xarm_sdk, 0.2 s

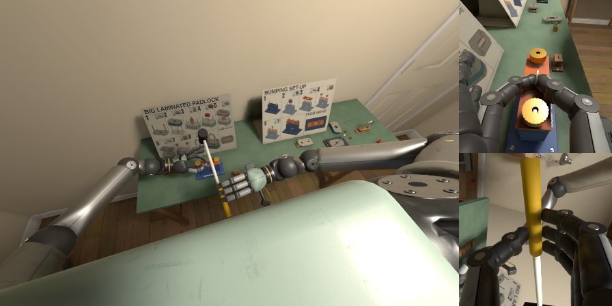R 273 -43 1099, -7 99 -12, -32 9 94, 12, tips 0 -16 145, 23 14 146, 0 14 146, -23 13 146. L 484 -5 952, -1 -95 -30, -100 2 -3, 0, tips 0 9 142, 23 -78 145, 0 -4 144, -23 -78 145. Base. Head -16 58. Camera 120 -20 1600, 50 -15 -85, -28 -96 0
right.set_servo_cartesian([272.8, -43.3, 1099.4, 97.2, 18.3, -173.9])
right.set_gripper_position(80)
right.move_thumb(0.0, -16.0, 144.6)
right.move_index(23.0, 14.1, 145.8)
right.move_middle(0.0, 13.6, 146.3)
right.move_ring(-23.0, 13.1, 145.9)
left.set_servo_cartesian([484.0, -4.6, 952.0, -173.9, -72.2, -96.7])
left.set_gripper_position(0)
left.move_thumb(0.0, 8.8, 142.5)
left.move_index(23.0, -77.6, 145.2)
left.move_middle(0.0, -4.4, 144.5)
left.move_ring(-23.0, -77.9, 144.8)
base.move(0.0, 0.0, 0.0)
head.move(-16.4, 58.5)

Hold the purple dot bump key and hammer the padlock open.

right.set_servo_cartesian([270.4, -60.2, 1087.8, 97.2, 18.3, -174.9])
right.set_gripper_position(0)
right.move_thumb(0.0, 5.4, 134.5)
right.move_index(23.0, 2.6, 141.6)
right.move_middle(0.0, 2.0, 142.2)
right.move_ring(-23.0, 2.6, 141.7)
left.set_servo_cartesian([483.9, -4.4, 951.9, -174.0, -72.2, -96.7])
left.move_thumb(0.0, -5.5, 135.1)
left.move_index(23.0, -77.3, 145.4)
left.move_middle(0.0, 24.3, 123.8)
base.move(-0.1, 0.0, 0.0)
head.move(-16.2, 58.4)
